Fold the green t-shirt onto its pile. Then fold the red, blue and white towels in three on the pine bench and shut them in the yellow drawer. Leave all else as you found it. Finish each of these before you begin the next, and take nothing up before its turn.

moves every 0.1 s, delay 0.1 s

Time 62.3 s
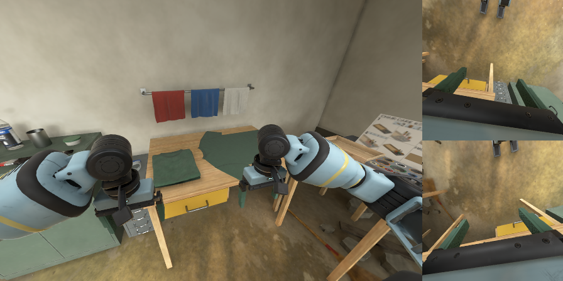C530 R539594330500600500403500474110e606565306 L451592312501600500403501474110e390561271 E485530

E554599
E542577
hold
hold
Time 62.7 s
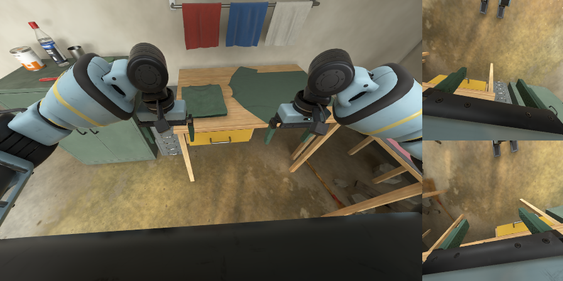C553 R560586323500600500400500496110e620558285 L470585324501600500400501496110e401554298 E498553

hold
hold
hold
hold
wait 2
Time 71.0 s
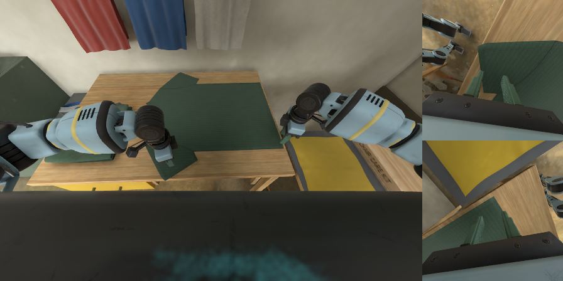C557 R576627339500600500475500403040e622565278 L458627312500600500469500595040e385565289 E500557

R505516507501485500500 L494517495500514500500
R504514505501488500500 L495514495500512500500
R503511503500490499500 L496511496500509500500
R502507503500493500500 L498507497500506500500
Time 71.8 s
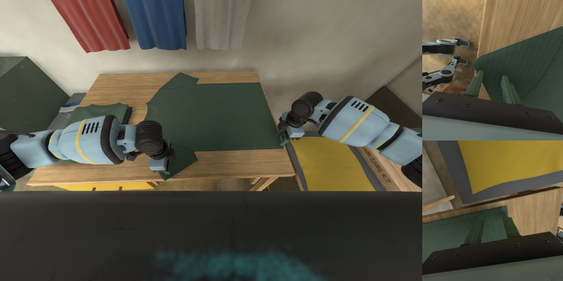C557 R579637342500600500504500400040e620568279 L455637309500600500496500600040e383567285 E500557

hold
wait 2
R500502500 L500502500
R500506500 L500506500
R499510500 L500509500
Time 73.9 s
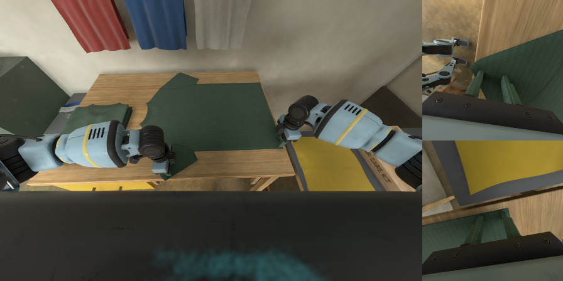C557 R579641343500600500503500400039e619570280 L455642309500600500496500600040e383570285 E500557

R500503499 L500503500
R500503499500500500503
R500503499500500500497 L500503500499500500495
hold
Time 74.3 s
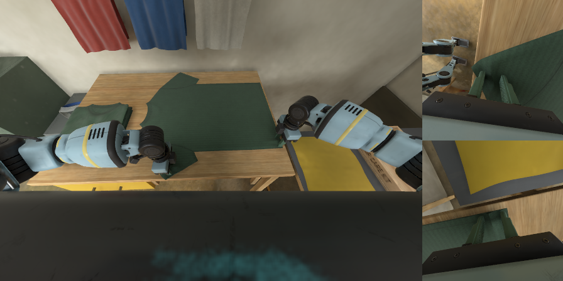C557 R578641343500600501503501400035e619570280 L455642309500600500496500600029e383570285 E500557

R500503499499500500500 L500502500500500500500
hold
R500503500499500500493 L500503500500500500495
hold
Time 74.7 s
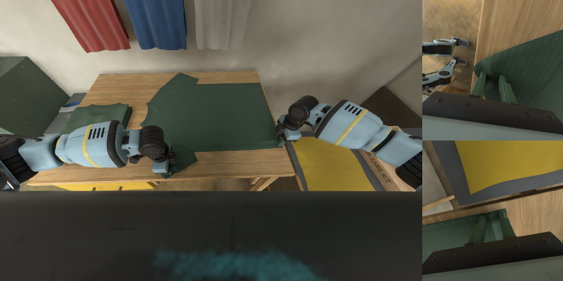C557 R579641343500600500503500400024e619570280 L455642309500600500496500600024e383570285 E500557

R500504499
hold
R500503499500500500496 L499503500499500500494
hold
hold
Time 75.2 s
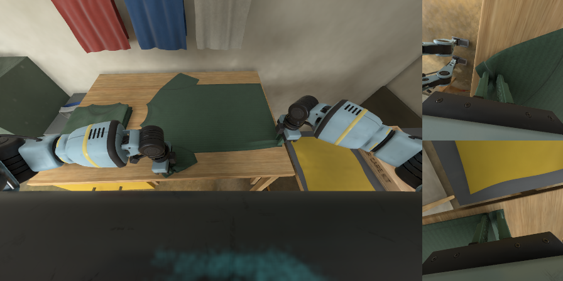C557 R578641343500600501503501400019e619570280 L455642309500600500496500600018e383570285 E500557

hold
R500504499499500500494 L499503500500500501495
hold
L500503499500500500500
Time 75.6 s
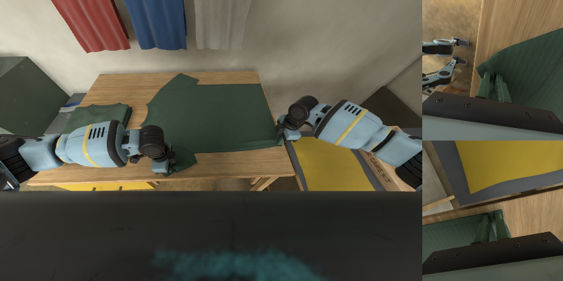C557 R578641343500600501503501400014e619570280 L455642309500600500496500600013e383570285 E500557

R500503499
R500503499500500500496 L499502500500500500496
hold
L500503500
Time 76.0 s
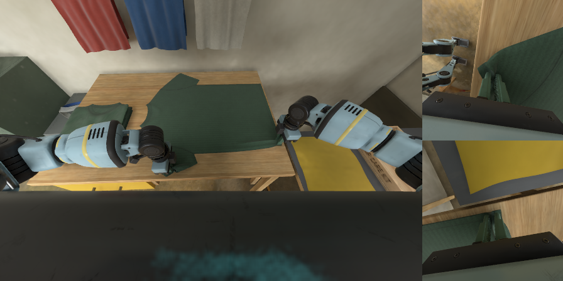C557 R578641343500600501503501400010e619570280 L455642309500600501496500600009e383570285 E500557

R501504499499500500500
R501504499499500500496 L499503500499500500497
hold
R500503499
L500503500500500501503
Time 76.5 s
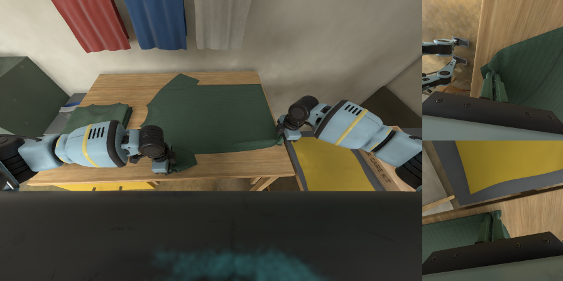C557 R578641343500600501504501400005e619570280 L455642309501600500496500600005e383570285 E500557

L500503500500500501495
R500504499499500500490
hold
hold
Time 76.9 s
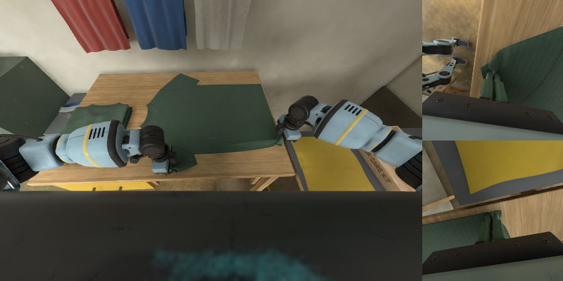C557 R578641343500600501504501400004e619570280 L455642309500600500496500600004e383570285 E500557

R500503499
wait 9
R500502498 L499501498
R500500496 L499498496
R500495492 L500494493
R500491489 L500491489
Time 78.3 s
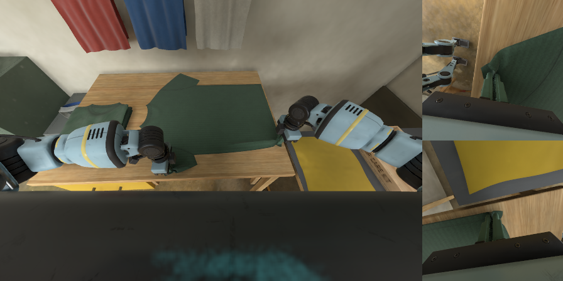C557 R578640341500600500504500400004e619570279 L455642308500600500496500600004e383570284 E500557

R501492486499500500500 L500492486499500500500
R500495483497500500500 L500495483497500500500
R501497481496500500500 L500497481496500500500
R501498481496500501500 L500498480496500500500
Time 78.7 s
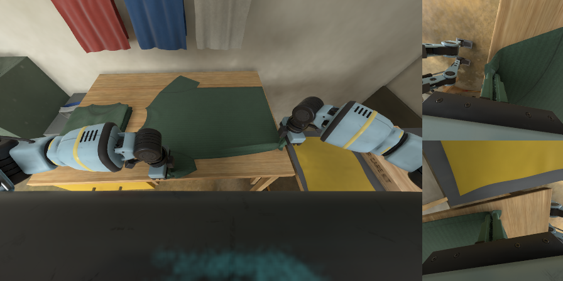C557 R578637335500600498504498400004e622568276 L455639302500600498496502600004e381569283 E500557

R501499479496500500500 L500499479496500500500
R500499478496500500500 L500499478496500500500
R500499477496500500500 L500499477496500500500
R501499477496500500500 L501499476496500500500
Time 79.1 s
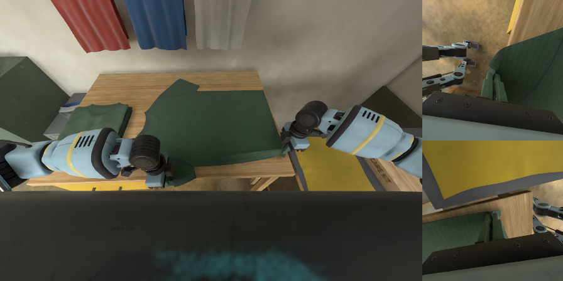C557 R579637326500600492504492400004e626567273 L455638293500600493496507600004e380570282 E500557

R502499475497500500500 L501499475496500500500
R502499474496501500500 L501499475496500500500
R501500473496500500500 L501500473496500500500
R501500473496500500500 L501500473496500500500e500503498
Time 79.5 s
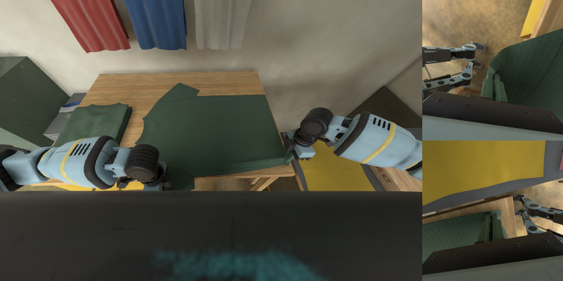C557 R579636316500599487503487401004e629566268 L455637282500599487496513599004e379572280 E500557

R502500475497500500500 L501500475497500501500
R501500478497500501500 L501499478497500500500
R501500484 L501500483
R501500490498500500500 L500500490
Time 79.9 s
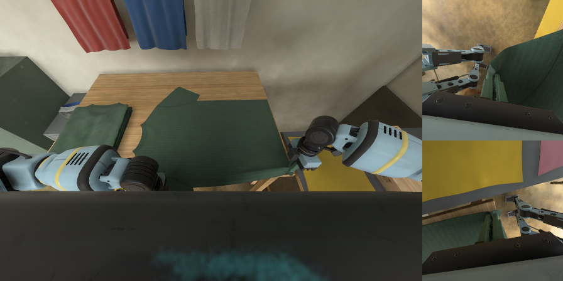C557 R580636305500599483504483401004e633565263 L456637272500599483496517598004e379573279 E500557

R500500495 L500501495
hold
hold
hold
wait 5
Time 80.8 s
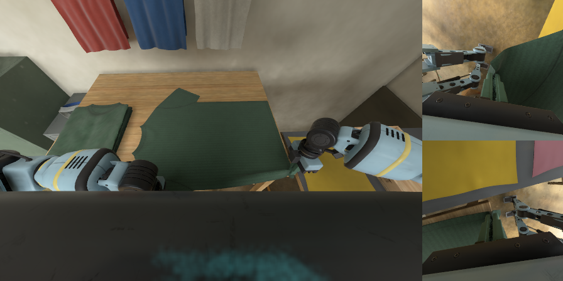C557 R580636304500598482504482402004e633564261 L456637270500598483496517598004e379574278 E500557

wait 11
L500498500
R500499500 L500495502
R500497501499500500500 L500491503
R500496502498500500500 L500487505499501501500
R500495503497500500500 L500482507
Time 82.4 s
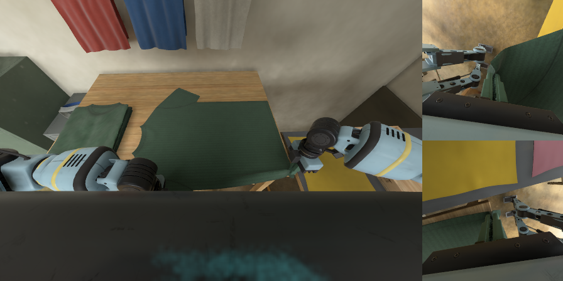C557 R580635304500598482504482402004e633564262 L456635271501598483496517598004e379573279 E500557

R501494504496501500500 L500478511499500500500
R501492505496501500500e497496508 L500475515
R500492506495500499500 L500473520498500500500
R500492508495500499500 L500473524
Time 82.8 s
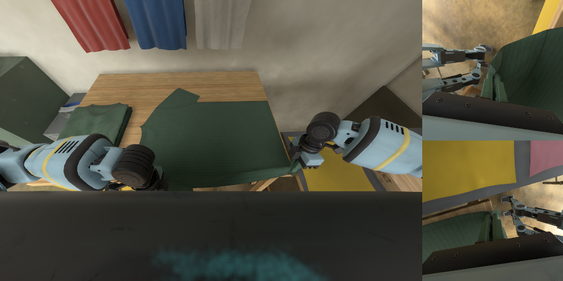C557 R580633305499597477503477403004e632564264 L456626275500598481496519598004e379568281 E500557

R500493508495500500500 L499474528
R500493510496500500500 L500476531499500500500
R499494510495500500500 L500479533498501500500
R500495511495500499500 L500483535e506486510
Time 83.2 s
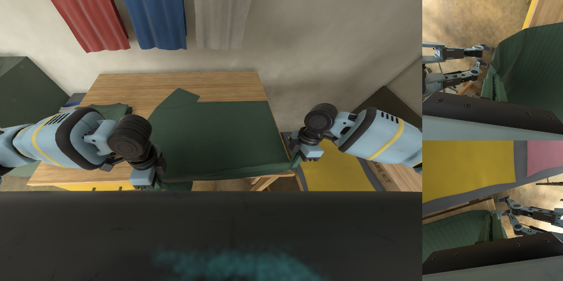C557 R580630309500595470503470405004e630564269 L456615287500598479496521598004e380562285 E500557

R500496512495500499500 L499486537499500500500e507487510
R500498512495500500500 L499489539499500500500
R500499512495500500500 L500492540499500500500
R500499513496500500500 L500495541499500500500
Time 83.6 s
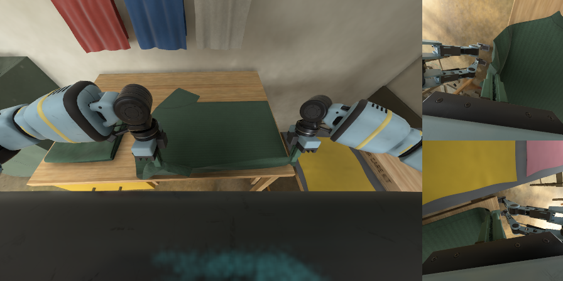C557 R580628314500593463503463407004e626565274 L456608303500597477497523597004e383557289 E500557

R500500513496501499500 L500499542499500500500
R500501513495500499500 L499503541
R499503513495500500500 L499507540500500500500
R499504513496500500500 L499511540499500500500e519499512
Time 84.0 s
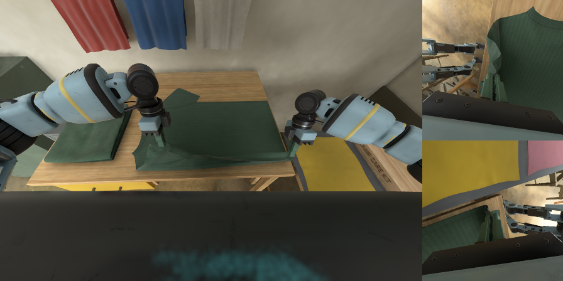C557 R580628319500590457503457410004e620566280 L455608320500597474497526597004e389556294 E500557

R500504512496500500500 L499514539
R501505511495500499500 L500517537500500500500
R500507510495500499500 L500521535500500500500
R499507510496500500500 L499524532
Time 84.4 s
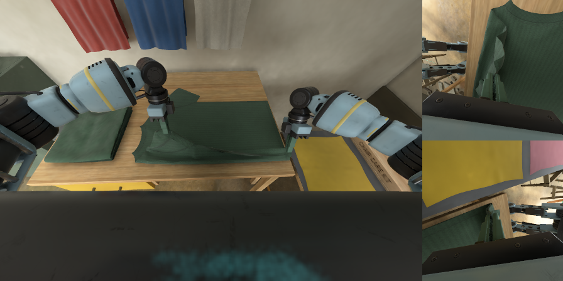C557 R579630325500587450503450413004e614568285 L455614337500596472497528596003e398557300 E500557

R500507509496500500500 L499526529500500500500
R500508508495500500500 L500528526499500500500
R500509507495500499500 L500529523
R500508505496500499500 L500527518
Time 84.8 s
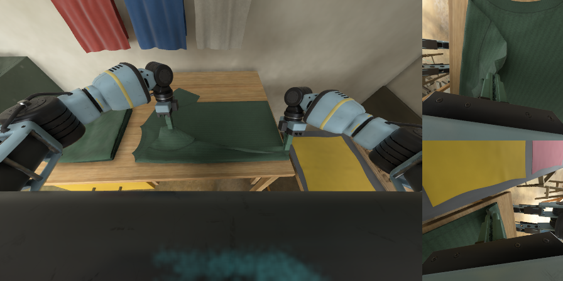C557 R579633329500583444503444417004e607570290 L454624349500595470497530595003e410561304 E500557

R500507504497500500500 L500525514500501500500
R500505503498500500500 L500520510
R500505502498500500500 L500516506
R500503501498500500500 L499511504500500501500
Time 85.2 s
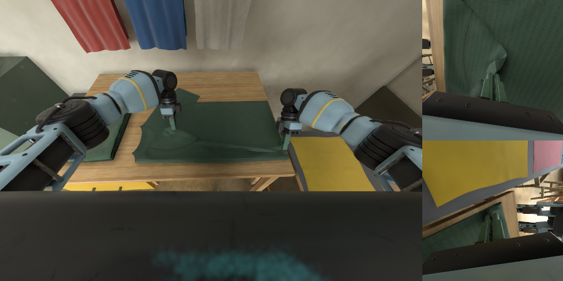C557 R579636330500580440502440420004e602571293 L454635355500595469498531595003e421565305 E500557

R500502500 L500507503
hold
hold
hold
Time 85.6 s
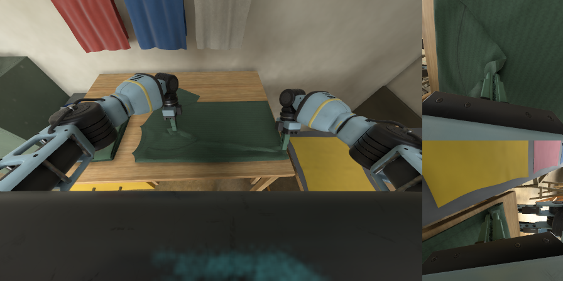C557 R579637331500579439502439421004e600572294 L454638357499595469498531595003e425566305 E500557

hold
hold
R500500500500500500514 L500500500500500500515
hold
hold
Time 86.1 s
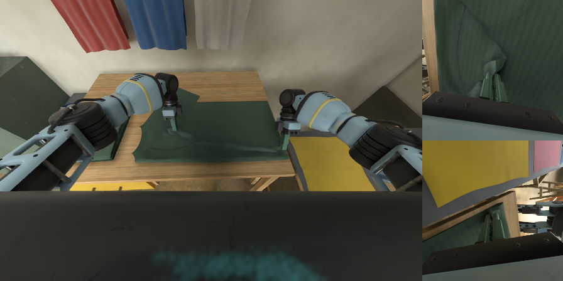C557 R579637331500579439502439421010e600572294 L454638357499595469498531595013e425566305 E500557

R500501500 L500501500500499499500
R500501501
R500501501 L500501501
R500501502501500500500 L500501502501500500500
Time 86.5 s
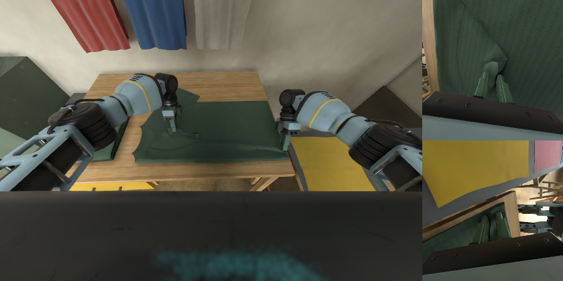C557 R579637331500579439502439421018e600572294 L454638357500595469497531595018e424566305 E500557

R500501504504500500500 L500501504504500500500
R500501506508500500500 L500501505506500500500
R500501509510500500500 L500501507507500500500
R500501511510500500500 L500501509508500500500e492496500
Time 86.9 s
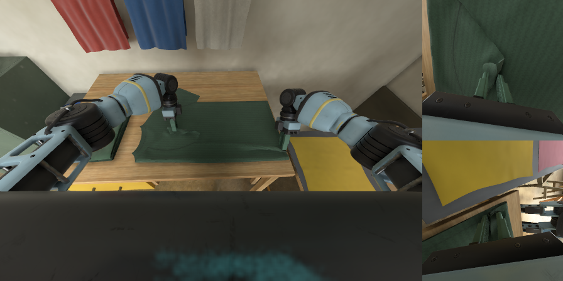C557 R579638332500583444502444417018e601571293 L454639358500597474497526597018e422566305 E500557

R500501513510500501500 L500501512508500500500e494496500
R500501513510500500500 L500500513507500499500e497497501
R500501514510500500500 L500501513507500500500
R500499515510500500500 L500500514508500500500
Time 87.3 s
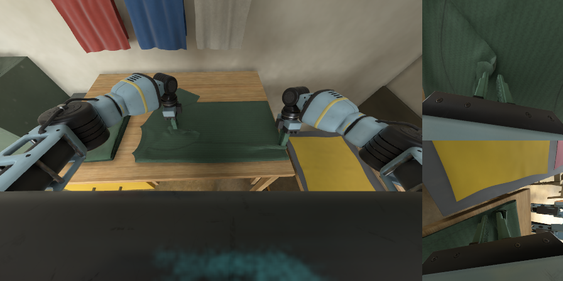C557 R579638337500590456502456410018e605570291 L454639363500599485498515599018e420565305 E500557

R500500514510500500500 L500501513507500500500
R500501513510500500522 L500501512507500500522
R500500511510499500500e509495496 L500499511507500500500
R500498509510500500500 L499497510507499500500
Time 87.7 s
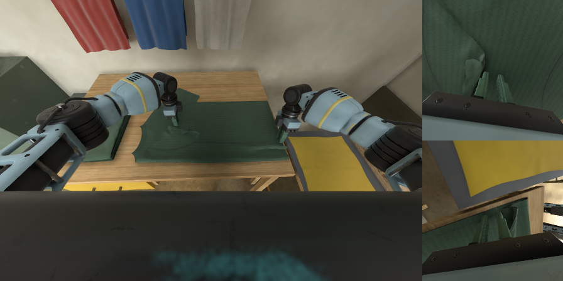C557 R579638344500595470502470405026e607569290 L454640369500600495498505600025e420565305 E500557

R499491507510500501500 L499492509506500500500
R499485507510500501500 L499486508505500500500
R500480506510500500500 L498479507504500500500
R499477506510500500500 L497476507504500500500
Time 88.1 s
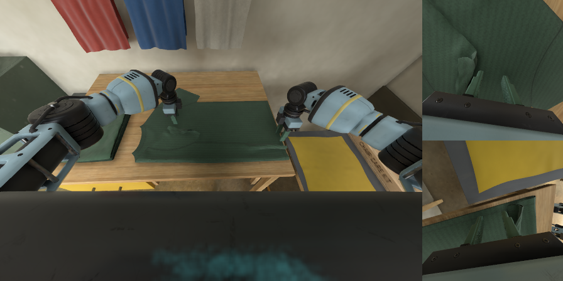C557 R579634347500599485503485401040e612567287 L454636372500600504497496600040e417563305 E500557

R498478505508500500500 L498478505503500500500
R499481504506500500500 L498482504503500500500
R499488502504500500500 L499488503
R500493501503500500500 L499493502
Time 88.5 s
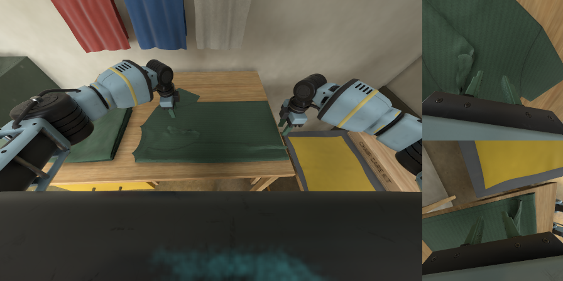C557 R579625349500600497502497400040e617563285 L453627375500600510497490599040e413559305 E500557

R500497500
L500498500
hold
hold
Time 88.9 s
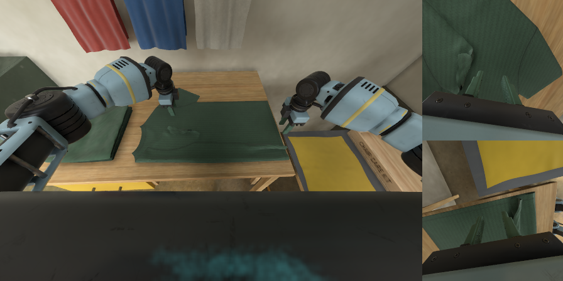C557 R579623349500600500502500400040e618563284 L453625375500599510497490599040e412558305 E500557

R500500497500500500469 L500501497500500500468
R499500493 L500501492
R499501487 L500502484499500500500
R498501481 L500503478498500500500e484499494
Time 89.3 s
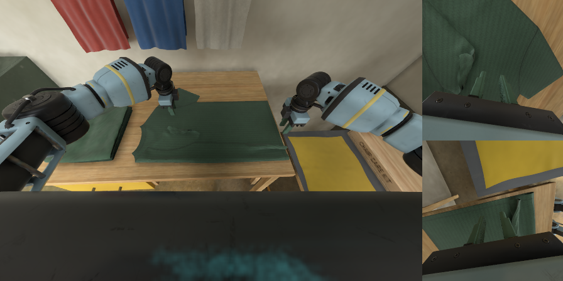C557 R578623348500600500502500400024e619563283 L453625374500599510497490599022e411558304 E500557

R498503477500500501500 L500505474497500500500e482500493
R498504476 L501506473e483502493
R499506476 L501509473497500500500
R498505478 L500507476497500500500
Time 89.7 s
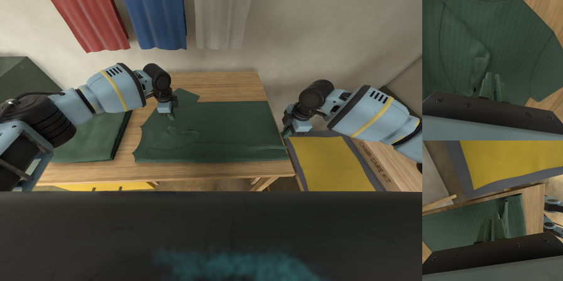C557 R578625339500600500502500400008e623563278 L453627364500600508497492600007e403559301 E500557

R498508480 L500509478497500500500
R499508483 L500510481497500500500
R499509485 L500510484497500500500
R500510486499500500500 L500510486497500500500
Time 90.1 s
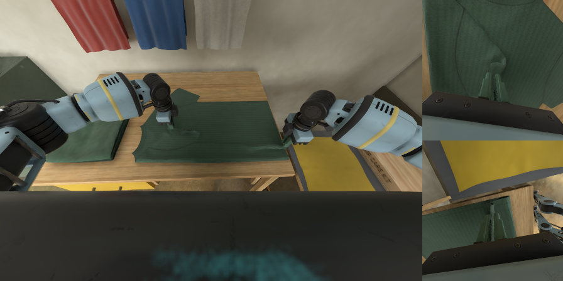C557 R577628331500600501502501400008e627564273 L453630354500600504497496600007e399561299 E500557

R500511489 L500511489
R500513491 L500514491498500500500
R500517493e501502497 L500516493
R500519494 L501516495
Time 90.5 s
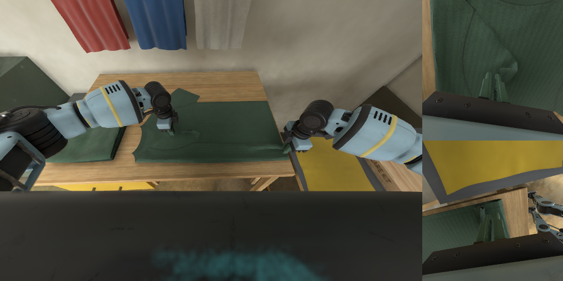C557 R577633326500600500502500400008e628565270 L453635349500600501497499600007e398564297 E500557

R500515497 L500513498
R500510500 L500509501
R500505506 L500504507
R499503511 L500502511
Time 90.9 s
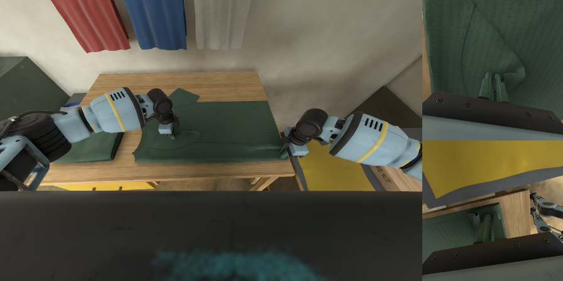C557 R577639324500600500502500400008e628567270 L453641348500600500497500600007e398567297 E500557

R499501514 L501500514501500499500
R500500514 L500499515502500500500
R500500515 L500499516502500500500
R500500517 L500500517502500500500
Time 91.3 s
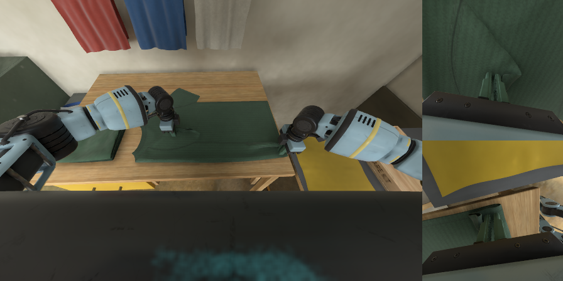C557 R577640329500600499502499400008e625568273 L453641353500600501497499600007e402567298 E500557

R500500518 L499500518502500500500
R499500518 L499500518503500500500e510496506
R499500517 L500499518e510496506
R500500517 L500499518502500500500
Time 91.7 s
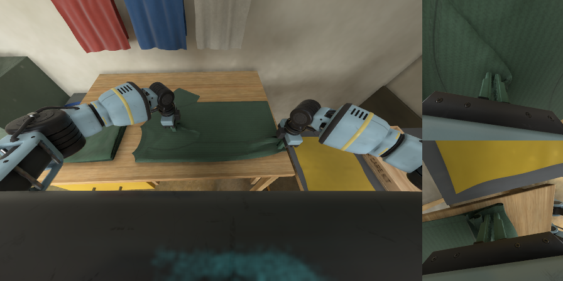C557 R577640337500600499502499400008e622569277 L453642361500600504497496600007e406566300 E500557

R500501516 L500500516502500500500
R500500516 L500499516503500500500
R500500513 L500500513
R500499511501500500533 L499499511502500500533
